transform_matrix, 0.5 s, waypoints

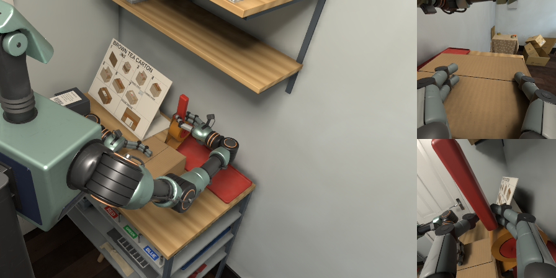R 656 -103 250, 22 98 2, 93 -21 -30, 17, tips 0 -17 145, 12 14 145, -12 22 148. L 468 -45 119, 0 -96 -28, -100 2 -8, 101, tips 0 60 146, 12 -58 147, -12 -58 146. Base. Camera -374 -582 1178, 71 24 -67, 45 -88 16
right matrix: 0.290 0.931 0.221 0.656 -0.080 -0.206 0.975 -0.103 0.954 -0.301 0.015 0.250; gripper: 0.017; thumb: 0.000 -0.017 0.145; index: 0.012 0.014 0.145; middle: -0.012 0.022 0.148
left matrix: -0.086 -0.996 0.003 0.468 -0.276 0.021 -0.961 -0.045 0.957 -0.084 -0.276 0.119; gripper: 0.101; thumb: 0.000 0.060 0.146; index: 0.012 -0.058 0.147; middle: -0.012 -0.058 0.146
base: 0.000 0.000 0.000

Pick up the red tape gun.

right matrix: 0.338 0.916 0.215 0.637 -0.090 -0.196 0.977 -0.100 0.937 -0.349 0.017 0.272; gripper: 0.003; thumb: 0.000 0.013 0.129; index: 0.012 -0.008 0.135; middle: -0.012 -0.013 0.131
left matrix: -0.091 -0.996 0.002 0.464 -0.289 0.024 -0.957 -0.043 0.953 -0.088 -0.290 0.111; thumb: 0.000 0.062 0.145
